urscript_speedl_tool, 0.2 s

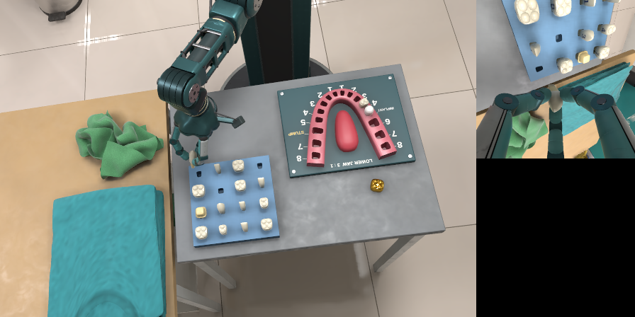R -228 985 402, -24 88 -41, -50 -48 -72, 15, tips 0 -16 152, 14 8 152, -14 8 152. Base. Camera 1110, -12 92 37, 99 12 0

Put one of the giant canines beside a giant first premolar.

speedl(in_tool([0.037, -0.022, -0.078, -0.35, -0.04, 0.36]), a=5)
rq_move(255)
set_thumb([0.000, 0.000, 0.000])
set_index([0.000, 0.000, 0.000])
set_middle([0.000, 0.000, 0.000])
set_base([0.000, 0.000, 0.00])
